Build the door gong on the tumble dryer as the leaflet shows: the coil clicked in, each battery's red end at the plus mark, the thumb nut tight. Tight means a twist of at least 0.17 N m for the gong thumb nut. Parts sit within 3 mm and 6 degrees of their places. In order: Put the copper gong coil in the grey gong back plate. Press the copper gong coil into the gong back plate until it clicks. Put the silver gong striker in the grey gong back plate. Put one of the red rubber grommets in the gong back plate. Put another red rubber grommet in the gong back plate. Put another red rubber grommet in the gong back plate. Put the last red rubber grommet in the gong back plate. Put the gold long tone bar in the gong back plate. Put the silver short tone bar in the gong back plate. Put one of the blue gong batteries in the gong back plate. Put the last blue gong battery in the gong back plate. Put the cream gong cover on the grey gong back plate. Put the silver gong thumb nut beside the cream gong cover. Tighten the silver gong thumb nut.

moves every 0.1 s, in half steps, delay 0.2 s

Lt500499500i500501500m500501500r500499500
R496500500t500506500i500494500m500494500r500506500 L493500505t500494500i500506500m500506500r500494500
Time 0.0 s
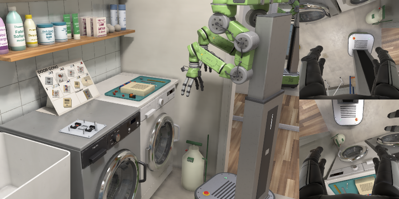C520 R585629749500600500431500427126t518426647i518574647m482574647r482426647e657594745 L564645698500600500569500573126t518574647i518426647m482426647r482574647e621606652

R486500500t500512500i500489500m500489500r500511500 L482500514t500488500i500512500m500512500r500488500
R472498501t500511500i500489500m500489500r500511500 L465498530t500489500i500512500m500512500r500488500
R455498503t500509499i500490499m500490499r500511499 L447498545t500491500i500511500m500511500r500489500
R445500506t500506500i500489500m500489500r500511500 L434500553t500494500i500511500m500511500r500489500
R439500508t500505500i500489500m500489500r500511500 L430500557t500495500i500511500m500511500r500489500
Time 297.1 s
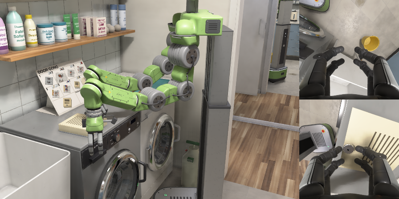C520 R429663634501600507401500511032t518475647i518524647m482522646r482479646e489623672 L445655533502600491514491401025t518520646i518480647m482480646r482520646e503617583

hold
R502498502500498500500
R500498502500480500500
R498498502500454500500
R494498499500422500500
R488498499500398502500
R488498495500386500500
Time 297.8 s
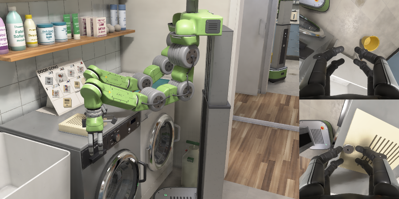C520 R428663634500600507400501495032t518476647i518524647m482524647r482477646e489623672 L445655533502600491514491401025t518520646i518480647m482480646r482520646e503617583

R491498493500382500500
R493498489498382500500
R495498487500382500500
R497498488500384502500
R501498486500384500500
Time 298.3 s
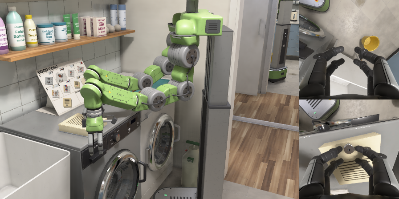C520 R425663632494600503453500412032t518476647i518524647m482524647r482477646e489622672 L445655533502600491514491401025t518520646i518480647m482480646r482520646e503617583

R505498487500384500500
R509496487498384500500
R513498489498382500500
R515498492500382500500
R517498494500384500500
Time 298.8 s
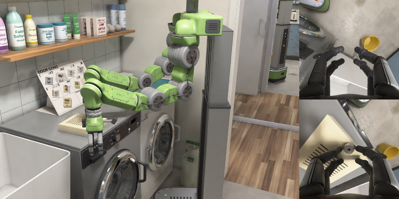C520 R424663628494600497546500411032t518476647i518524647m482524647r482477646e490621672 L445655533502600491514491401025t518520646i518480647m482480646r482520646e503617583

R518498498500384500500
R520500502500382500500
R518498504498382500500
R517498508498384500500
R515498512500384500500
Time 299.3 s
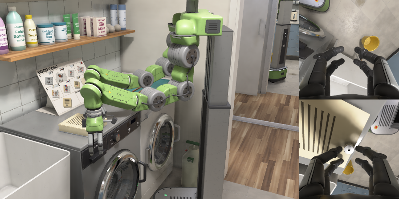C520 R429663625501600494599500511032t518476647i518524647m482524647r482477646e490618673 L445655533502600491514491401025t518520646i518480647m482480646r482520646e503617583

R514498516500382502500
R512498517500382500500
R508498519500384500500
R504498519500384500500
R500498518500382500500
